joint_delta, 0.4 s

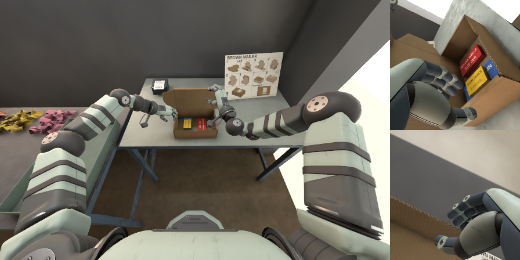R joints 114 20 20 103 -67 55 -69, 630 -65 1054, 77 48 -41, 51 -7 86, 28, tips 13 21 104, 17 62 105, 3 61 105, -10 61 102. L joints 82 38 101 71 53 -16 -135, 611 137 907, 24 -9 -97, -22 96 -15, 31, tips 13 -17 105, 18 -61 105, 3 -61 105, -11 -62 102. Torso joints 707. Base. Head 0 52. Camera 131 1 1433, 61 0 -79, 0 -100 0

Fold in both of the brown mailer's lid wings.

R548592489558608433635503t500497500i500499500m500501500r500500500 L451552564524474493637499t500500500i500500500m500500500r500500500 B500500500
